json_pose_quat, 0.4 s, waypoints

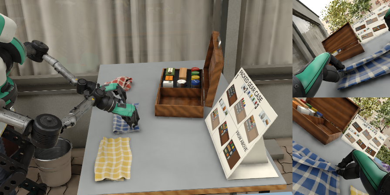R 613 49 853, 26 9 -96, 97 -1 26, 0, tips 14 37 126, 23 48 125, 7 48 125, -10 43 56, -22 42 51. L 570 281 850, 64 -9 -77, -77 -10 -63, 0, tips 14 -39 125, 25 -48 125, 6 -48 125, -10 -43 56, -22 -42 51. Base. Camera 621 -1340 1702, 4 89 -46, 100 -6 -3
{"right": {"position": [0.613, 0.049, 0.853], "rotation": [0.060, 0.700, 0.701, 0.125], "gripper": 0.000, "thumb": [0.014, 0.037, 0.126], "index": [0.023, 0.048, 0.125], "middle": [0.007, 0.048, 0.125], "ring": [-0.010, 0.043, 0.056], "little": [-0.022, 0.042, 0.051]}, "left": {"position": [0.570, 0.281, 0.850], "rotation": [0.196, -0.686, 0.642, -0.281], "gripper": 0.000, "thumb": [0.014, -0.039, 0.125], "index": [0.025, -0.048, 0.125], "middle": [0.006, -0.048, 0.125], "ring": [-0.010, -0.043, 0.056], "little": [-0.022, -0.042, 0.051]}, "base": [0.000, 0.000, 0.000]}

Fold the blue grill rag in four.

{"right": {"position": [0.612, 0.049, 0.845], "rotation": [0.048, 0.701, 0.704, 0.104], "thumb": [0.017, 0.057, 0.119], "index": [0.021, 0.040, 0.122], "middle": [0.006, 0.040, 0.122], "little": [-0.021, 0.042, 0.051]}, "left": {"position": [0.567, 0.281, 0.845], "gripper": 0.001, "thumb": [0.017, -0.056, 0.119], "index": [0.022, -0.040, 0.122], "middle": [0.005, -0.042, 0.122], "ring": [-0.010, -0.044, 0.056], "little": [-0.021, -0.042, 0.051]}}
